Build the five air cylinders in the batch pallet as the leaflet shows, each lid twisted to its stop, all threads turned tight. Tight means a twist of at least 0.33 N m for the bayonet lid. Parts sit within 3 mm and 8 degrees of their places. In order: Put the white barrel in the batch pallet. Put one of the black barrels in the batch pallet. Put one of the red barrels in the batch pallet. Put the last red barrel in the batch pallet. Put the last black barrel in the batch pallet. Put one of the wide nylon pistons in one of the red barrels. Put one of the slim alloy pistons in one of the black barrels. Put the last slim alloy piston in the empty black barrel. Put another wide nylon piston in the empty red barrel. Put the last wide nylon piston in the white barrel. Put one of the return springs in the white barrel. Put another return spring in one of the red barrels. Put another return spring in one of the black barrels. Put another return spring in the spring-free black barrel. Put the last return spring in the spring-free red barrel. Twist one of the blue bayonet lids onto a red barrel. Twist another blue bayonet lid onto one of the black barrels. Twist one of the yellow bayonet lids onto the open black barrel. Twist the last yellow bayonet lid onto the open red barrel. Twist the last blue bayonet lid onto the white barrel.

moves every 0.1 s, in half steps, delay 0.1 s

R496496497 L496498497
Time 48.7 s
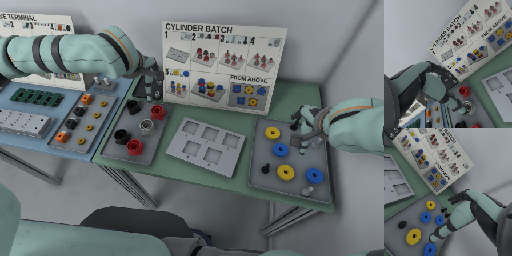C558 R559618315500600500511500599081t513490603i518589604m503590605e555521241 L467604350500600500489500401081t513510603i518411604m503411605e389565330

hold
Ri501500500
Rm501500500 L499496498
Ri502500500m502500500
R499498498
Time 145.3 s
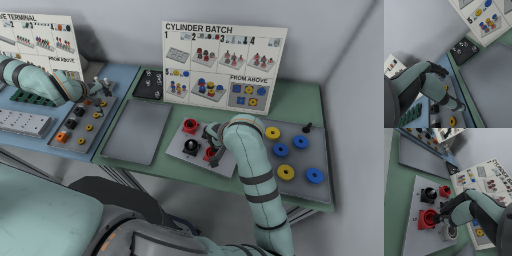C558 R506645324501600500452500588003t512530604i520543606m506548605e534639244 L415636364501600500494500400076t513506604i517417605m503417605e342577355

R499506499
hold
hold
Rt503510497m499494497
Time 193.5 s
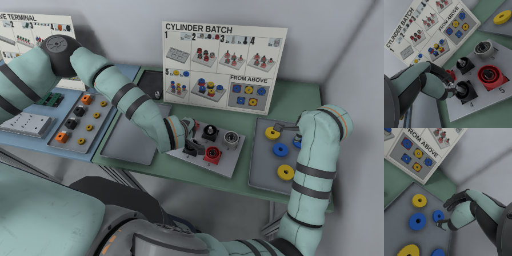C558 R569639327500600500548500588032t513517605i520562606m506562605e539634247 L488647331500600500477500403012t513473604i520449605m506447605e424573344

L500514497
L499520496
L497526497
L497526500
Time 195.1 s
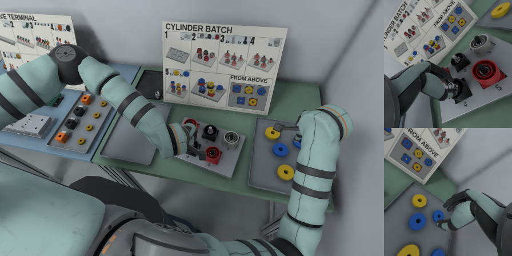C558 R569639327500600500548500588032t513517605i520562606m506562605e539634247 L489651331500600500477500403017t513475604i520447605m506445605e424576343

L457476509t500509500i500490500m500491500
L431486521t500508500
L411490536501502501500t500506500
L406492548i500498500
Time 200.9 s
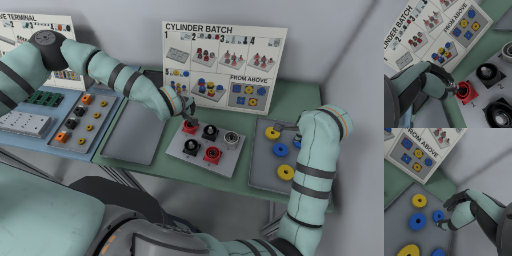C558 R569639327500600500548500588032t513517605i520562606m506562605e539634247 L487646353500600500467500406013t513473604i520447605m506448605e413574352

L499502499
L499508499
L499514499
L499520499
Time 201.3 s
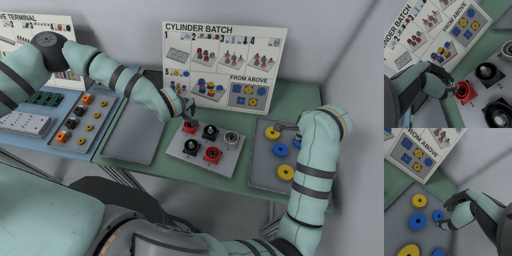C558 R569639327500600500548500588032t513517605i520562606m506562605e539634247 L487648353500600500467500406013t513473604i520447605m506448605e413575351

L497526500
L496528498
L496520498
L497512500
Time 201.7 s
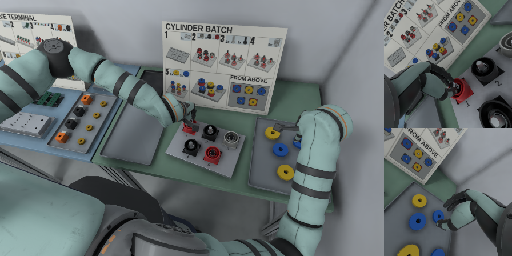C558 R569639327500600500548500588032t513517605i520562606m506562605e539634247 L487654353500600500467500406013t513473604i520447605m506448605e414580351

L499504499
hold
hold
R486518499t500498499i500501499m500501500 L496498498t500498500
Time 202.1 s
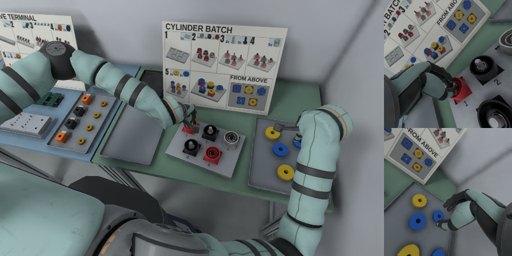C558 R569639327500600500548500588032t513517605i520562606m506562605e539634247 L488655353500600500467500406013t513473604i520447605m506448605e414581351

R475540498500502500500t500493499i500507499m500507500 Lt500499500i500501500m500501500
R473552500t500488500i500512500m500512500 Lt500501500i500499500m500499500
R477560499500502500500t500484500i500516500m500516500 L497492500i500498500m500498500
R485550498500502500500t500484500i500515500m500516500 L494472500t500502500i500498500m500497500
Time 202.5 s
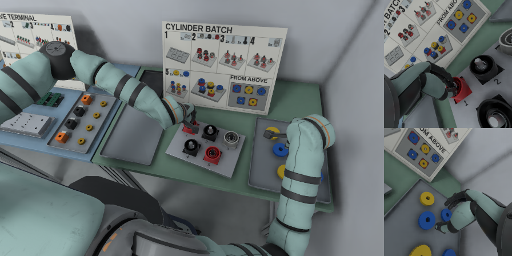C558 R564649327500600500548500587049t513509605i520571606m506571605e535638245 L487656353500600500467500406015t513474604i520446605m506447605e414581351

R493534498 L489452499500498500500t500502500i500497500m500497500
R496524498i500505500m500505500 L466436504500494500500t500506500i500494500m500493500
R497514500 L443428508500492500500t500509500i500492500m500491500
R497504500 L423438510500490500500t500509500
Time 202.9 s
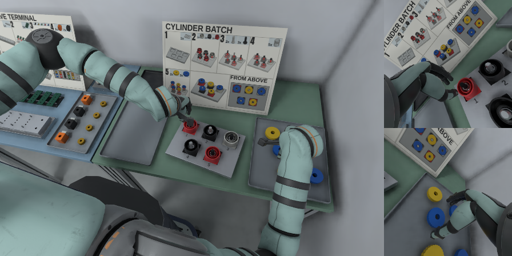C558 R563657327500600500549500587076t512495604i520584605m506583605e530642242 L481643354501600500470501405027t513479604i520440605m506440605e407570354

Re494506505 L410452513500490503500i500496500e435444520
L403464514500490503500
L400474514499488501500
L400482514499486501500
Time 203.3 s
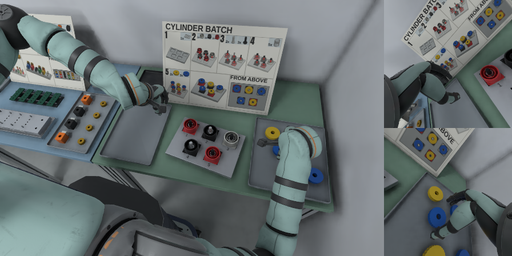C558 R563658327500600500549500587076t512495604i520584605m506583605e529643243 L460635357501600500478501402036t513485604i520436605m506436605e391560359

L400486514500486503500
L397490514500488503500
L396494515500488503500
L396496515500488503500
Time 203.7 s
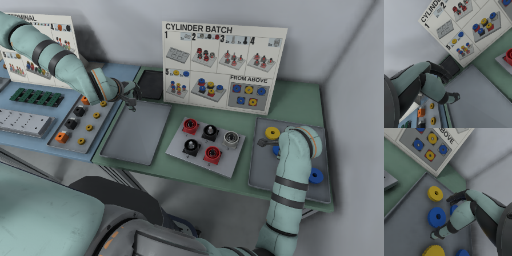C558 R563658327500600500549500587076t512495604i520584605m506583605e529643243 L441633360501600500486501401036t513485604i520436605m506436605e377557359

L400500514499490501500
L413502510499492501500
L427504508501494501500
L450506507501496501500
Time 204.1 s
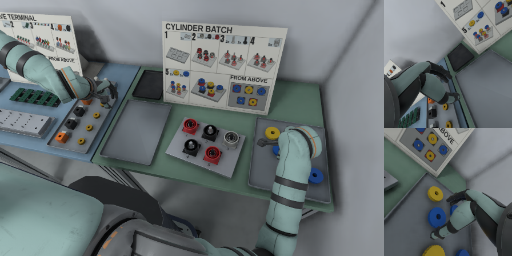C558 R563657327500600500549500587076t512495604i520584605m506583605e529643243 L419633363501600500493501400036t513485604i520436605m506436605e353556356

L469510504
L483510502
L494510500
L499506499
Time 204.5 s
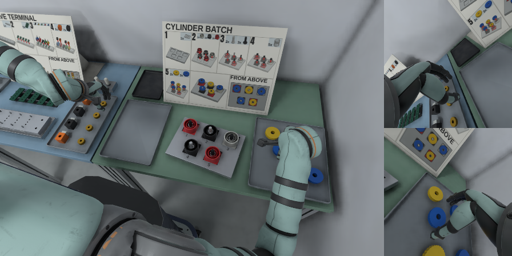C558 R563657327500600500549500587076t512495604i520584605m506583605e529643243 L415636364500600500494500400036t513485604i520436605m506436605e349558355

hold
hold
R499506496t500504500i500498500m500498500
R500518497t500509500i500492500m500492500
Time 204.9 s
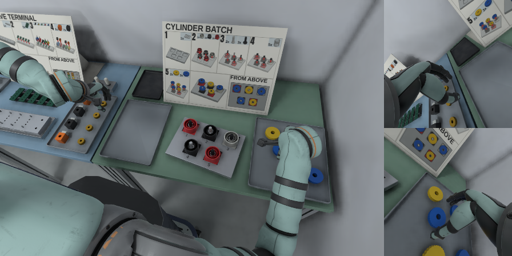C558 R563658327500600500549500587076t512495604i520584605m506583605e529643243 L415636364500600500494500400036t513485604i520436605m506436605e349558355

R500524497t500513500i500489500m500488500
R499524499t500512500i500489500m500488500 L499498499
R499516499t500512500i500489500m500488500
R499508499t500511500i500489500m500488500
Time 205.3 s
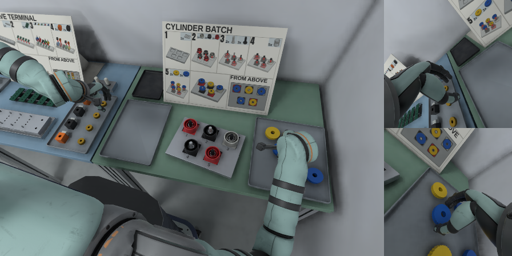C558 R564664327500600500549500587047t513510604i520570606m506569606e528644242 L415636364500600500494500400036t513485604i520436605m506436605e349558355

Rt500504500i500494500m500495500
Rt501507499i499497499m500497499
Rt502523495i499491498m499491497
R499500499t504537488i498483496m499484494
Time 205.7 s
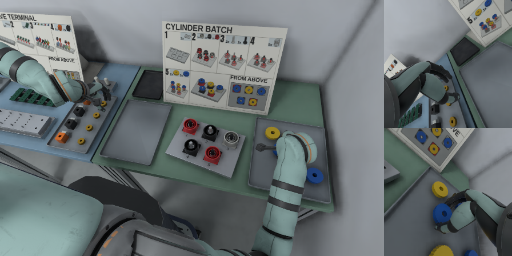C558 R563664327500600500549500587042t513512604i520567605m505566605e527644242 L415636364500600500494500400036t513485604i520436605m506436605e349558356

R499496499t504539486i498481496m499482494
R493474501t504540485i498478495m500480493
R483450505500498500500
R458438513500492500500
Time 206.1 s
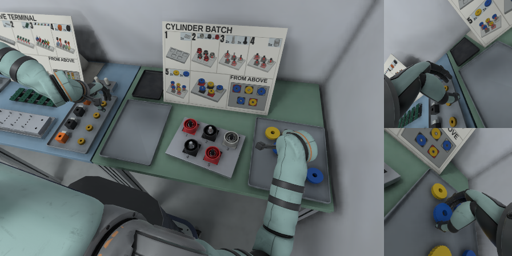C558 R562661327500600500549500587040t513514604i521567605m505566605e528644242 L415636364500600500494500400036t513485604i520436605m506436605e349558356

R434436522500486500500t503538486i497479496m500481494
R415446528500482500500t503535488i497481497m500482495
R406460530500480500500t503533489i497482496m500483495
R403472533500480500500t503531491i498483497m500484496e485506543
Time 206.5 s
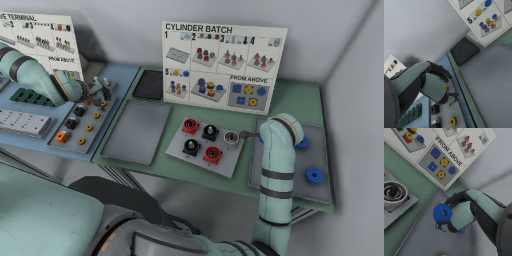C558 R545648333501600500537499593041t512513604i521567605m506566605e529642249 L415636364500600500494500400036t513485604i520436605m506436605e349558356

R400478535500480500500t503529492i498484497m499485496e479510548
R399484534499480501500t503528492i498485497m499486496
R400488532500480503500t503527493
R399490534501480501500i498486497
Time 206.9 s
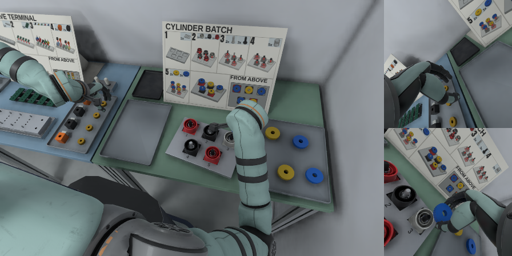C558 R523645341501600500523500597041t512513604i521567605m505566605e525644259 L415636364500600500494500400036t513485604i520436605m506436605e349558356

R400492532501480501500t503528492i498485497
R400494532501480501500t503530492m500485496e462506550
R403498533500482500500t503531491i498483497
R413500529500486500500t503533490m500484495
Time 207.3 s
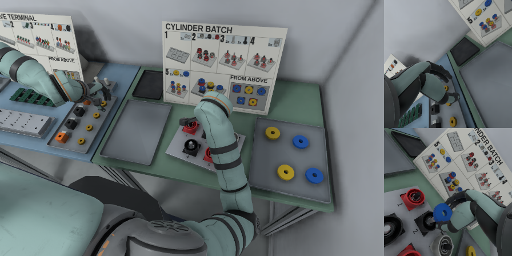C558 R503645348501600500510499599041t513513604i521567605m505566605e519645267 L415636364500600500494500400036t513485604i520436605m506436605e349558356

R428502524500488503500i497482497
R447504515
R465506509501498501500
R484510503
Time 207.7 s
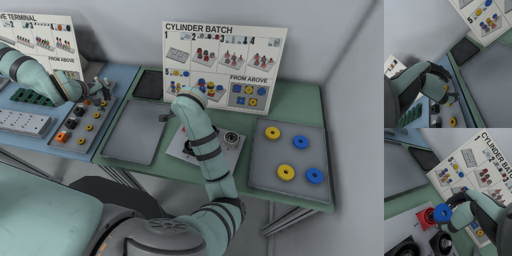C558 R489646353500600500503500600041t513513604i520567605m504566605e512645275 L415637364500600500494500400036t513485604i520436605m506436605e349558356

R497512500
hold
R500500497
hold
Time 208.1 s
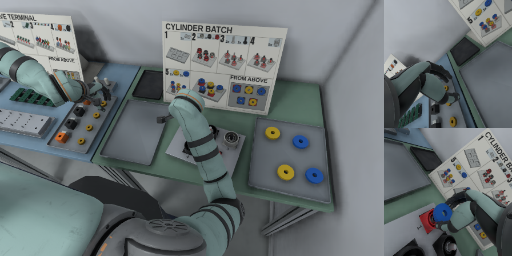C558 R487648353500600500503500600041t513513604i520567605m504566605e511646274 L415636364500600500494500400036t513485604i520436605m506436605e349558355

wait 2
R502498496
R502502496500498500500
R502506496
R502508496
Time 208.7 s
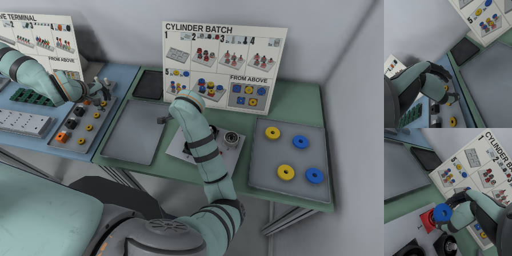C558 R488649353500600500502500600041t513513604i520567605m504566605e512646274 L415636364500600500494500400036t513485604i520436605m506436605e349558355

R500506497
R500506497
R500508497t502533489m501484495
R499508499
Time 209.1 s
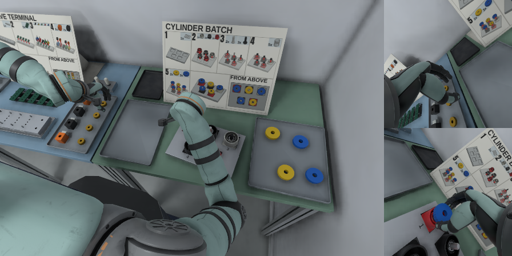C558 R488651353500600500502500600041t513513604i520567605m504566605e512647272 L415636364500600500494500400036t513485604i520436605m506436605e349558355

R499506499
R500506497
R501506499
R501508499
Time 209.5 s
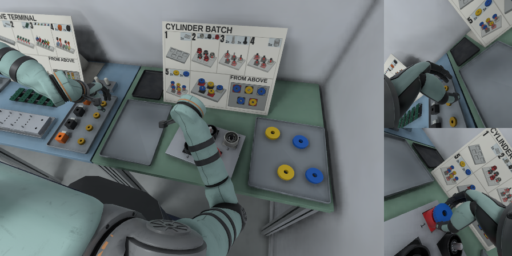C558 R488653353500600500502500600041t512513604i520567605m505566605e512647271 L415636364500600500494500400036t513485604i520436605m506436605e349558355

R499508499
R499506499t502526494i499486498m500487497
R500502497t502523495i499487498m500489497
hold
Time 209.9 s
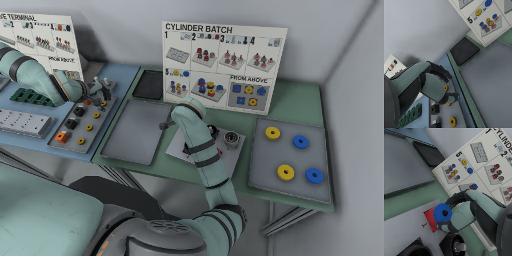C558 R488655353500600500502500600041t511513604i520567605m506566605e512647270 L415636364500600500494500400036t513485604i520436605m506436605e349558355

Rt502526493i498486497m500487496
Rt503530492i498484497m500485496
R500500497500506500500t504538487i498480496m499481494
R500500497500538500500t505539485i498479495m499480493
R499500496500572500500e438516515
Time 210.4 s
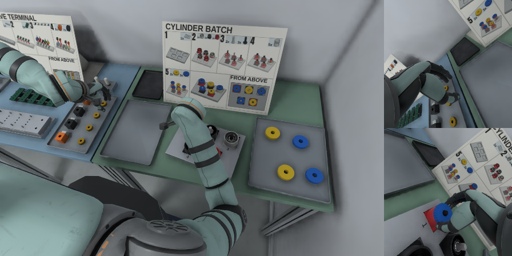C558 R488655353500600500508500600041t511513604i520567605m506566605e509648270 L415636364500600500494500400036t513485604i520436605m506436605e349558355

R497500497499590499500e442506528
R497500497499596499500e436500536
R499498499501586499500t506536487i498480496m500481494
R500498497501570499500t507532490i498482497m499483495e419500524
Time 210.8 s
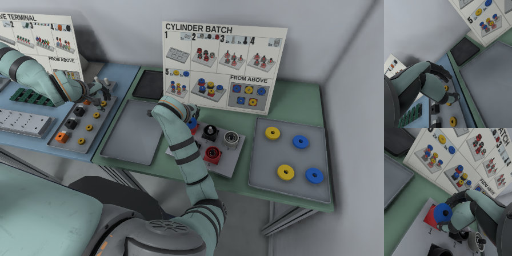C558 R488656353499600500562500579040t509514604i520567605m506566605e498649275 L415636364500600500494500400036t513485604i520436605m506436605e349558356

R500498494499554499500t509525494i497487498m499487497e446494521
R500498494499542499500t510524495e465490521
R500498494500534500500t511523495e475492517
R500498494500526500500
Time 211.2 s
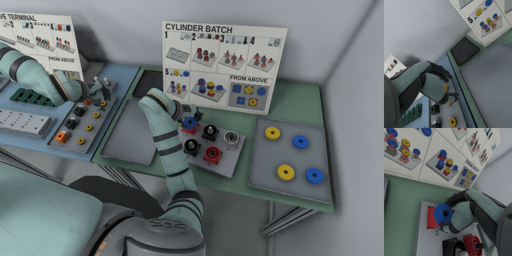C558 R487656353500600500590500544040t506514604i521566605m507567605e485648280 L415637364500600500494500400036t513485604i520436605m506436605e349558356

R500498497500516500500t514525494m498485496
Rt514529492i497484497m499484495
Rt515530491i497483497
Rt516531491m499483495
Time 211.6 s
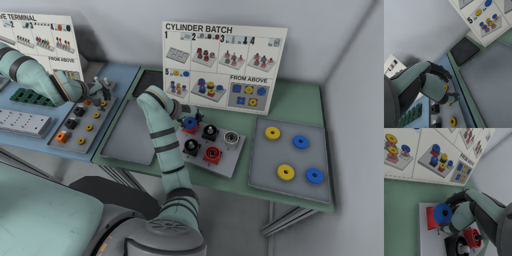C558 R488656353500600500593500537039t506514604i521566605m506566605e483648281 L415636364500600500494500400036t513485604i520436605m506436605e349558355

Rt513524495i497487498m499487497
R499496499t505508499i499496499m500496499e504496504
Rt500499500i500501500m500501500e507496505
Rt500499500i500501500m500501500
Rt501498500i499502500m500501500
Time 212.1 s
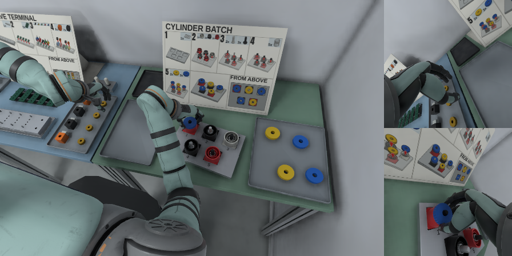C558 R487656353500600500593500536042t504513603i522568605m506568606e484648281 L415636364500600500494500400036t513485604i520436605m506436605e349558355

Rt501498500i499502500m500502500e507498505
R500494497t502493500i499505500m500505500
R502476496t504489501i499511500m499511500
R504458496t505485501i499515500m499515500
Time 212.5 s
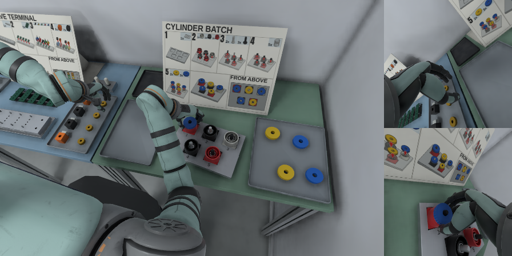C558 R487655353500600500594500535051t506509604i521572605m506572606e483647282 L415637364500600500494500400036t513485604i520436605m506436605e349558355

R517462495t505488501i499511500m499511500
R537476491500498500500t504493500i500504500m500505500
R568484483499492499500i500499500
R593490479499486499500
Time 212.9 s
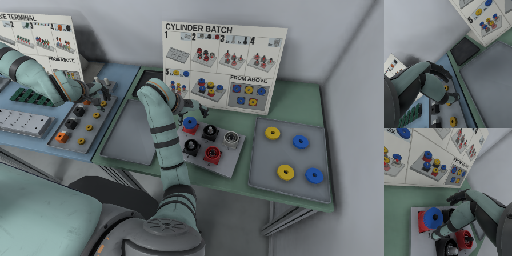C558 R491648352500600500593500536077t511495605i520585605m505584606e482647283 L415637364500600500494500400036t513485604i520436605m506436605e349558355

R603494478501484499500t501500500
R605496476501484499500
R602496476500482500500
R602496476500480500500e618478452
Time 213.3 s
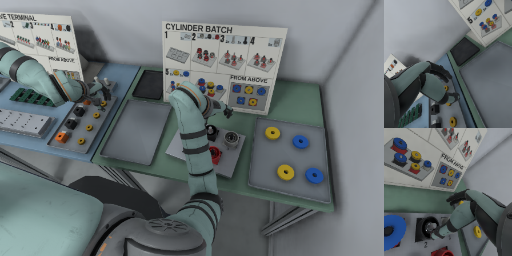C558 R516647347500600500588500548077t513495605i520583605m506584606e507647275 L415636364500600500494500400036t513485604i520436605m506436605e349558355

R602496476500480500500e621466443
R602498476500480500500e608460438
R602500476501480501500
R602502476501480501500
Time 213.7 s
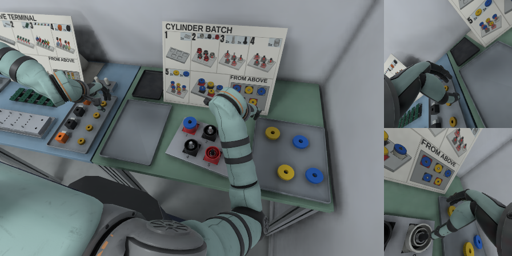C558 R536647343501600500580500560077t513495605i520583605m506584606e526641265 L415636364500600500494500400036t513485604i520436605m506436605e349558355

R602500476500480500500
R602502476501480499500
R600508478503482500500
R598510477501484499500
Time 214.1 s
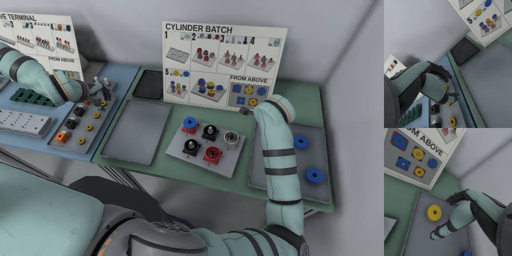C558 R559648338500600500570500572077t513495605i520583605m506584606e540632253 L415636364500600500494500400036t513485604i520436605m506436605e349558355

R586514480500486500500
R570518483500490500500
R546522489
R526524493
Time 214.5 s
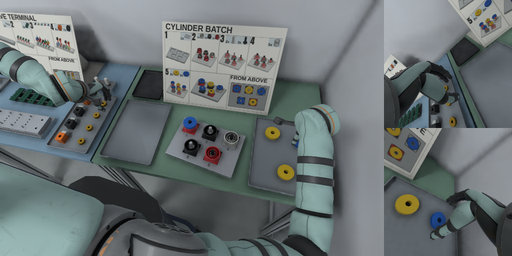C558 R580652334500600500561500579077t513495605i520583605m506584606e545627247 L415636364500600500494500400036t513485604i520436605m506436605e349558355

R510520496501500499500
R500514497
R496506498
hold
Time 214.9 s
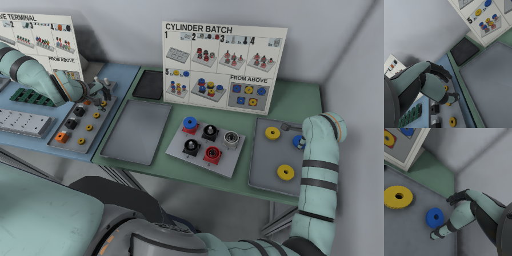C558 R582657334500600500561500579077t513495605i520583605m506584606e544628246 L415636364500600500494500400036t513485604i520436605m506436605e349558355

hold
hold
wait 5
R497506500t500505500i500495500m500496499
R496518498t500511500i500489500m500490499
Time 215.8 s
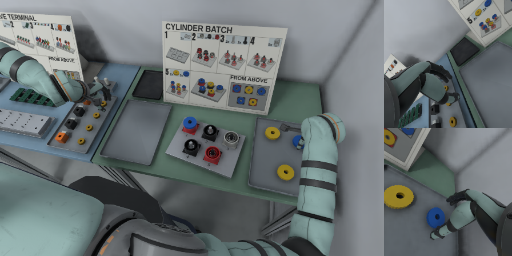C558 R582657334500600500561499579076t513495605i520583605m506584606e544628246 L415636364500600500494500400036t513485604i520436605m506436605e349558355

R497526497t500511500i500489500m500489500
R499526499t500510500i500489500m500488500
R499518499t500510500i500489500m500488500
R497508497t500511500i500489500m500488500
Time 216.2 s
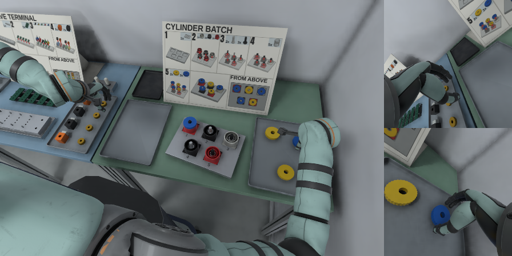C558 R582663334500600500561500579053t513506605i520571606m505573605e543630246 L415636364500600500494500400036t513485604i520436605m506436605e349558355

R497502497t500509500i500498500m500495500
Rt500506499i499497499m500498499
Rt502521496i498489498m500491497
Rt503535489i498481495m499483494
R497496500500498500500t504538487i498479495m499481494
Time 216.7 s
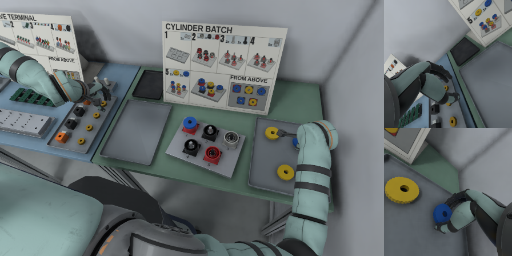C558 R582664334500600500561499579042t513511605i520566605m505566605e542630246 L415636364500600500494500400036t513485604i520436605m506436605e349558356

R492476499500496500500t504540486i498477494m499479493
R483452499500492500500
R458440497500484500500
R429438496500476500500t503537487i497479495m501482494
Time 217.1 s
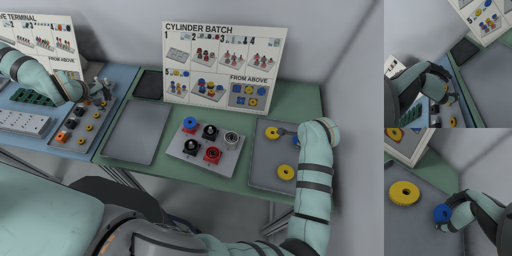C558 R579658334500600500557500582040t513512605i521565605m504564605e544628244 L415636364500600500494500400036t513485604i520436605m506436605e349558356

R414448496500468500500t503533490i497482496m501484496
R407462497499466501500t502530492i497483497m500486496
R404472497499464501500t502528493i498485497m500487496e500502494
R407478497500464503500t502526494i498485497m500487496e497504497
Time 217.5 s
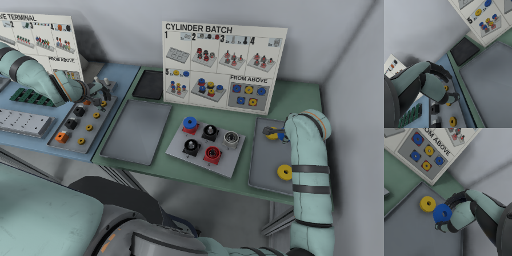C558 R563649333501600500539499592041t513512605i521565605m505565605e545627242 L415636364500600500494500400036t513485604i520436605m506436605e349558355

R409484497500464503500t502524494i498486497e497502500
R408486496499464501500t502524495m500488497e498500504
R408488496499464501500e499502508
R409490497501464501500t503531492i498483497m500485496e499504511
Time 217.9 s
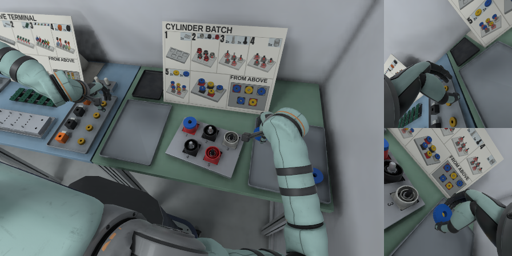C558 R540645333501600500510500600041t512511605i520565605m505564605e545628241 L415636364500600500494500400036t513485604i520436605m506436605e349558356

R409494497501464501500t503534490i498482496m500484495e498506515
R408494496499464501500t503535490e495506521
R405494496499464501500e493508528
R401496497500464503500t504534490e491510532
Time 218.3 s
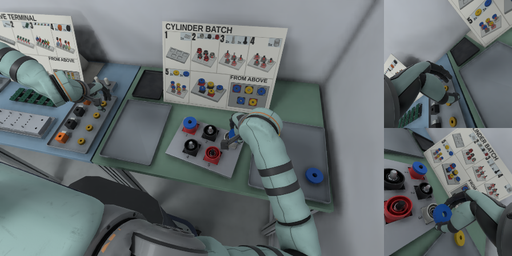C558 R520644332501600500483500599041t512511605i521564605m506564605e544629245 L415636364500600500494500400036t513485604i520436605m506436605e349558355

R400498498500466503500t504533491m499485495e488514538
R400498498501468501500e482514543
R411500496500472500500t503531491i497484496e482514540
R427502496499478501500t503531492m500486496e481514536
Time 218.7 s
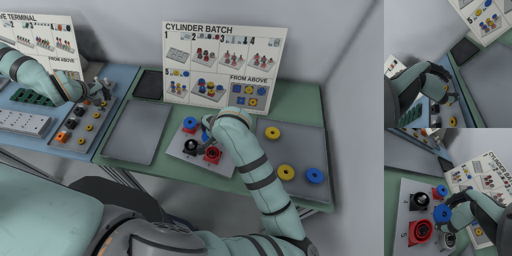C558 R499645332501600500459500591041t513511605i521564605m505564605e540632254 L415636364500600500494500400036t513485604i520436605m506436605e349558356

R445504498t503530492
R465506499501496501500t503531492
R482508498
R495510497
